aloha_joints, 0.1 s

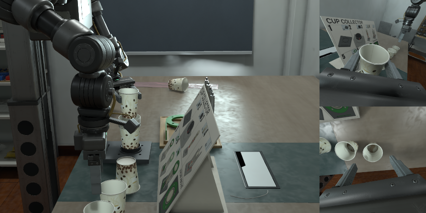R joints 75 95 -106 78 -61 7 -109, 238 -748 176, -1 0 -100, 6 -100 0, 90. L joints 24 -2 -98 96 30 -23 -163, 297 -274 216, 42 -90 -12, -91 -42 -3, 62. Torso joints 844. Base. Camera 352 -1556 625, 4 94 -33, 100 -4 -1
[0.417, -0.034, -1.716, 1.678, 0.524, -0.408, -2.845, 0.56, 1.307, 1.662, -1.846, 1.358, -1.059, 0.128, -1.905, 0.81, 0.844, 0.000, 0.000, 0.000]

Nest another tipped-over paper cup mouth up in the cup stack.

[0.396, -0.033, -1.724, 1.601, 0.521, -0.335, -2.816, 0.56, 1.307, 1.663, -1.846, 1.358, -1.059, 0.128, -1.905, 0.81, 0.844, 0.000, 0.000, 0.000]
